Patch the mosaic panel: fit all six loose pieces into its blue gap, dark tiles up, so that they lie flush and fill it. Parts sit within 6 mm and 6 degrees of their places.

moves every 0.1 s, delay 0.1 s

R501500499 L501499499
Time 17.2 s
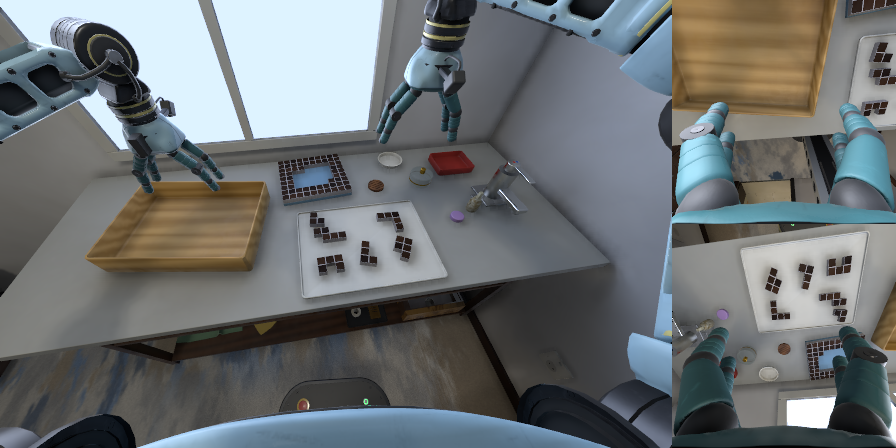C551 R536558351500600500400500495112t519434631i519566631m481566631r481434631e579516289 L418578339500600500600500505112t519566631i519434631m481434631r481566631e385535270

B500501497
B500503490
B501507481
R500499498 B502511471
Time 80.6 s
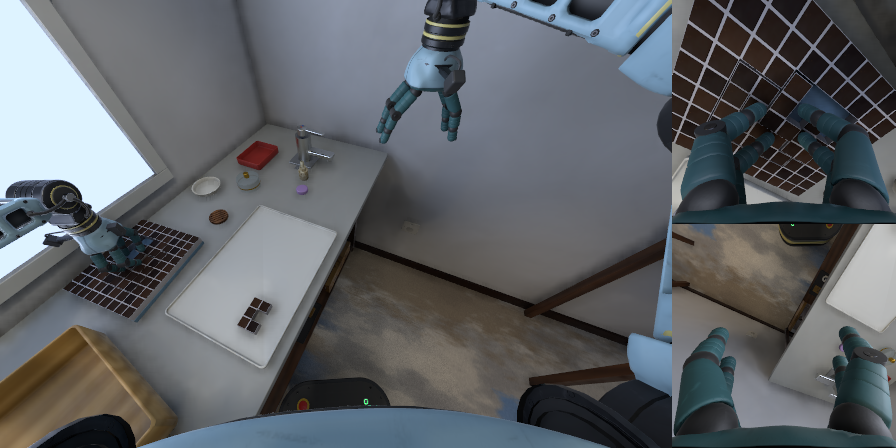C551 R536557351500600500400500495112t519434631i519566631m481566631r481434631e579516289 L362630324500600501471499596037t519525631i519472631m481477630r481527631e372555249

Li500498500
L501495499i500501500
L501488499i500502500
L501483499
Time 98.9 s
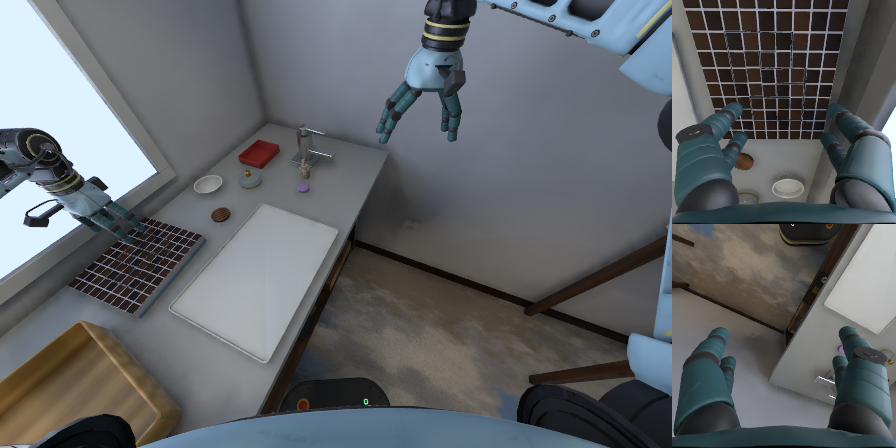C551 R536558351500600500400500495112t519434631i519566631m481566631r481434631e579516289 L362609333500600499406500533088t519553631i519448631m481448631r481552631e375551258

L507466492
L504479495
L503489497
hold
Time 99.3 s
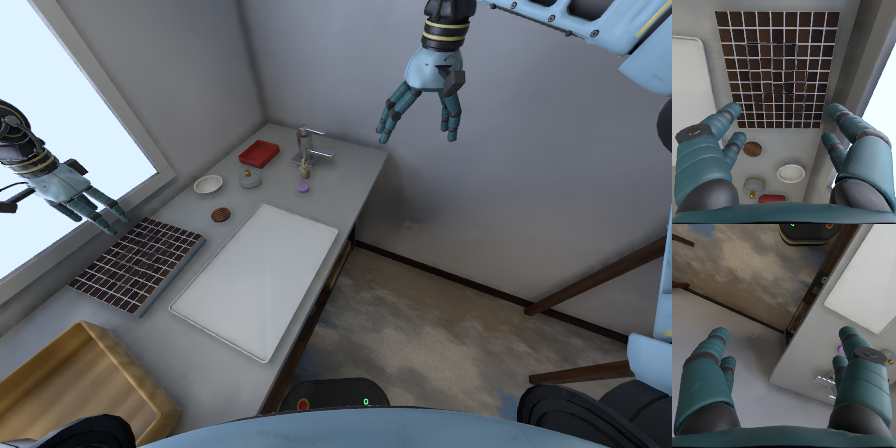C551 R536558351500600500400500495112t519434631i519566631m481566631r481434631e579516289 L364597331500600499406500533089t519553631i519447631m481447631r481553631e374548255

hold
hold
hold
hold
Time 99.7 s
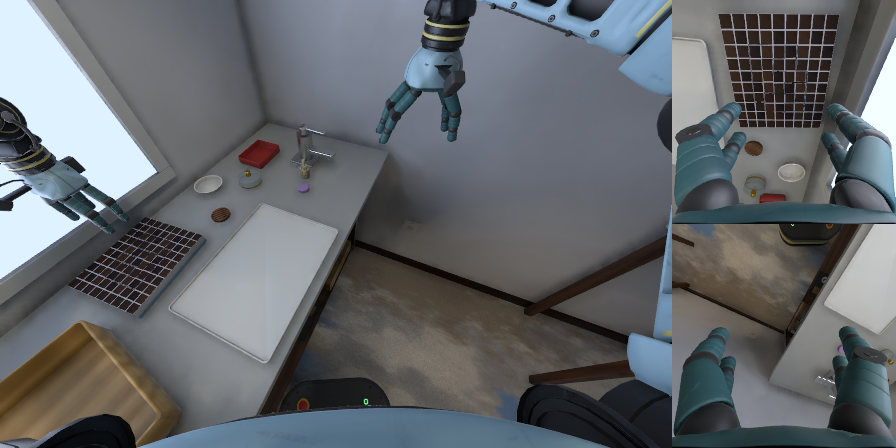C551 R536558351500600500400500495112t519434631i519566631m481566631r481434631e579516289 L364596331500600499406501533089t519553631i519447631m481447631r481553631e374548255

hold
hold
hold
hold
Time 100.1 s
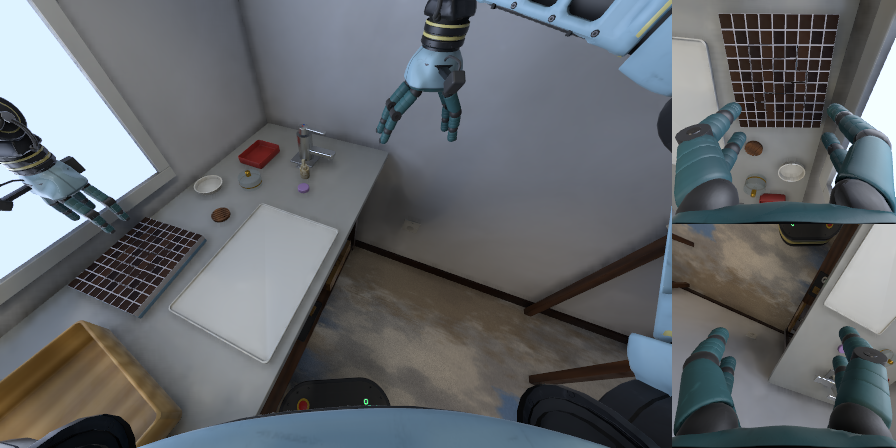C551 R536558351500600500400500495112t519434631i519566631m481566631r481434631e579516289 L364596331500600499406501533089t519553631i519447631m481447631r481553631e374548255

hold
hold
hold
hold
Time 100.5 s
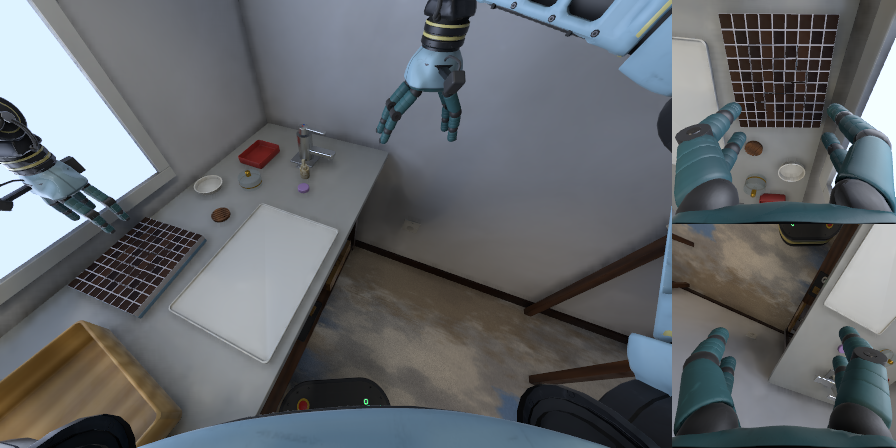C551 R536558351500600500400500495112t519434631i519566631m481566631r481434631e579516289 L364596331500600499406501533089t519553631i519447631m481447631r481553631e374548255

done
